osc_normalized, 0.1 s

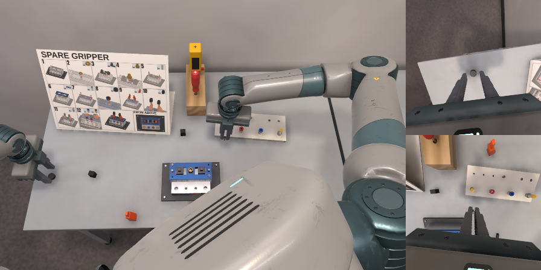R 499 -192 91, 0 0 -100, -42 -91 0, 7. L 570 407 36, 0 0 -100, 96 -29 0, 39. Base. Camera 72 36 1053, 42 -15 -90, -31 -95 1

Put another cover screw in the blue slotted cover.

[-0.075, 0.092, 0.009, 0.001, 0.002, -0.041, 0.99, 0.000, 0.000, 0.000, 0.000, 0.000, 0.000, 0.38, 0.000, 0.000, 0.000]
